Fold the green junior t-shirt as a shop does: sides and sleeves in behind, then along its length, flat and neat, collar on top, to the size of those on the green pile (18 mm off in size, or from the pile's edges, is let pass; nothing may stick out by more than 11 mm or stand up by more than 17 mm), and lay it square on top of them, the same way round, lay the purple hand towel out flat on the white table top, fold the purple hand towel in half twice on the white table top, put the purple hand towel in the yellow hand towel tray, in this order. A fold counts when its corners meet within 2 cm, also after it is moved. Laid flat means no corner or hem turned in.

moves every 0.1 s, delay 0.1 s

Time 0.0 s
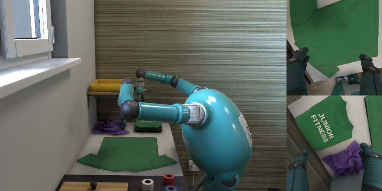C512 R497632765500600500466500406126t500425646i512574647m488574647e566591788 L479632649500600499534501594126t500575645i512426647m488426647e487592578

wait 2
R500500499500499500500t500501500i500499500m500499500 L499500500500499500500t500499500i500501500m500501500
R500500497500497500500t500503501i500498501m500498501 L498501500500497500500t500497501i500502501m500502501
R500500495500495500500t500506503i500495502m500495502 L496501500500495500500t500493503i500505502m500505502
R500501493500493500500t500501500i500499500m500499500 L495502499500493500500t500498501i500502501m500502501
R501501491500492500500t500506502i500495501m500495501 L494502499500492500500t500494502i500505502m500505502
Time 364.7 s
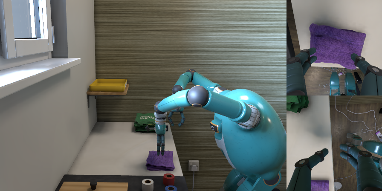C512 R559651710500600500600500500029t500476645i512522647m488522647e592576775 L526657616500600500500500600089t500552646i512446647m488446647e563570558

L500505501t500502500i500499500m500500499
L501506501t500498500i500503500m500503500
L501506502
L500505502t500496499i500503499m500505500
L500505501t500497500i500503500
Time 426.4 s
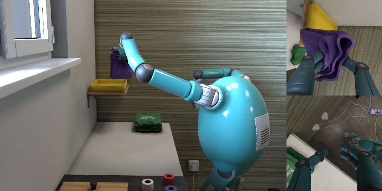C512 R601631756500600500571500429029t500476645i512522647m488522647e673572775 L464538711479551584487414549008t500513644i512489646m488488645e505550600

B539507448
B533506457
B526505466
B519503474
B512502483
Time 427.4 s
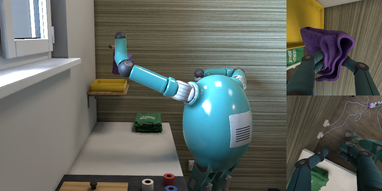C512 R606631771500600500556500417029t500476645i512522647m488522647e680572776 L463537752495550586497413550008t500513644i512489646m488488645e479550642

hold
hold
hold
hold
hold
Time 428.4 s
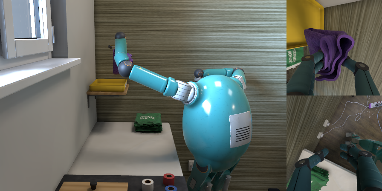C512 R606631771500600500556500417029t500476645i512522647m488522647e680573776 L462537753495550586497414550008t500513644i512489646m488488645e479550642

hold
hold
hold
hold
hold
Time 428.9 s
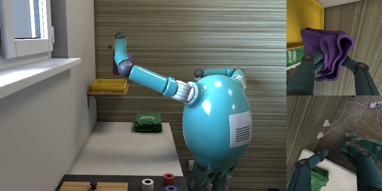C512 R606631771500600500556500417029t500476645i512522647m488522647e680573776 L462537753495550586496414550008t500513644i512489646m488488645e479550642

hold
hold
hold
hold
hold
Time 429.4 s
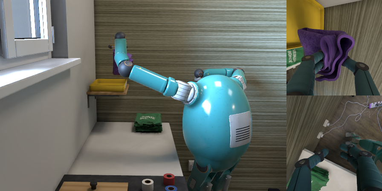C512 R606631771500600500556500417029t500476645i512522647m488522647e680573776 L462537753495550586496414550008t500513644i512489646m488488645e479550642

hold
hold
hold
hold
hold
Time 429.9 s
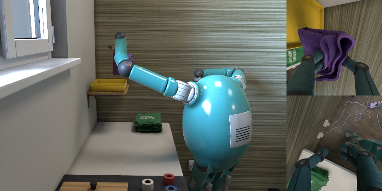C512 R606631771500600500556500417029t500476645i512522647m488522647e680573776 L462537753495550586496414550008t500513644i512489646m488488645e479550642

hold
L499500501
L497500502501500500500
L496500504
L495501505502501500500
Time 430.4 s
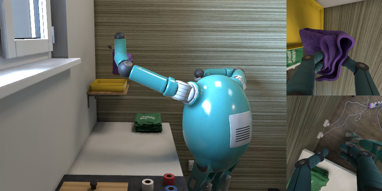C512 R606631771500600500556500417029t500476645i512522647m488522647e680573776 L462537753495550587496413550008t500513644i512489646m488488645e479550642

L494501506
L491502507503501500500
L491502508503501501500
L489503509503501501500
L489502510504501500500
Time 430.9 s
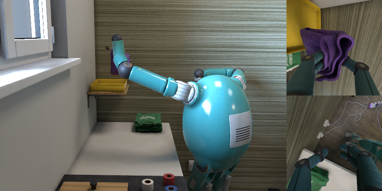C512 R606631771500600500556500417029t500476645i512522647m488522647e680573776 L457539758497545589498411545008t500513645i512489646m488488645e479552646

L489504511504501500500
L489505511504501500500
L490504511504501500500
L490504511504501501500
L491505511504501501500
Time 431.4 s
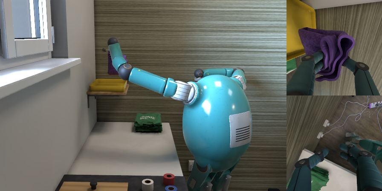C512 R606631771500600500556500417029t500476645i512522647m488522647e680573776 L452540763499540592499408540008t500513645i512489645m488488645e478555650

L491506511504501500500
L491506511504500500500
L491506511504500500500
L492506511504500500500
L492507512504500500500
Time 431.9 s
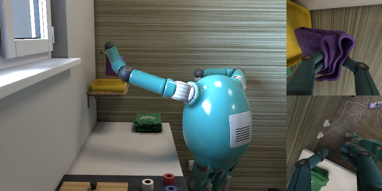C512 R606631771500600500556500417029t500476645i512522647m488522647e680573776 L447544769500533594500406533008t500513645i512489645m488488645e479559655

L492508513504500500500
L492508513504500500500
L493509512504500500500
L493510512504500500500
L494510511503500500500
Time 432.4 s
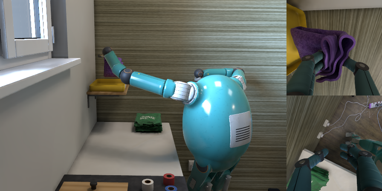C512 R606631771500600500556500417029t500476645i512522647m488522647e680573776 L443548776500526597500403526008t500514645i512490645m488488645e480563662

L496510510503500500500
L497511509504500500500
L498512508503500500500m500505499
L499511507502499500500
L500510506
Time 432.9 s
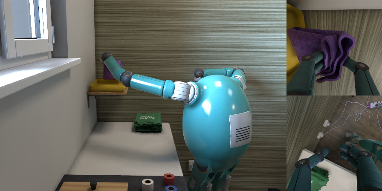C512 R606631771500600500556500417029t500476645i512522647m488522647e680573776 L440554781500521598500402521008t500514645i512490645m488488645e481568666

L501510504501500500500
L500509503
L500507502501500500500
L500506501
L500504501
